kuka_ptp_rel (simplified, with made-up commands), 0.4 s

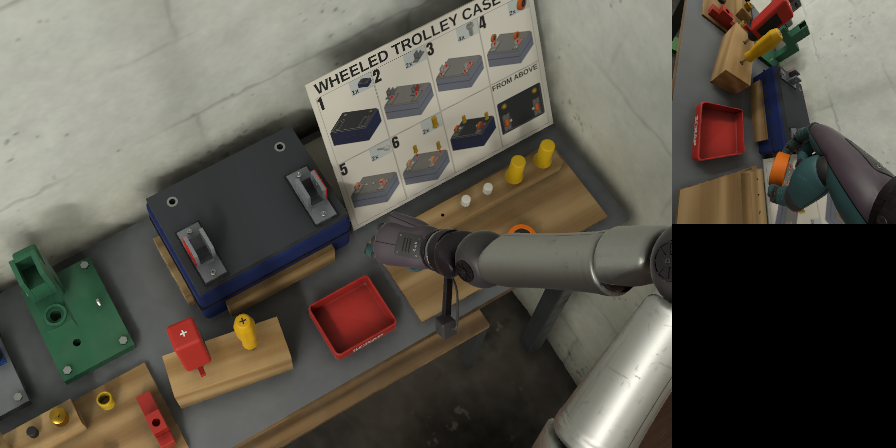R joints 42 43 48 124 -31 -7 -54, 500 86 922, 38 -10 -92, 38 92 5, 29, tips 15 16 124, 15 75 125, 7 45 63, -10 43 56, -22 42 51. Torso joints 716. Base. Camera -82 262 2330, 42 -6 -91, -17 -99 -1

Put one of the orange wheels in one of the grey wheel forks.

PTP_REL {A1 -5.65, A2 0.59, A3 0.92, A4 -11.06, A5 12.36, A6 11.42, A7 12.94}
GRIP(14.1)
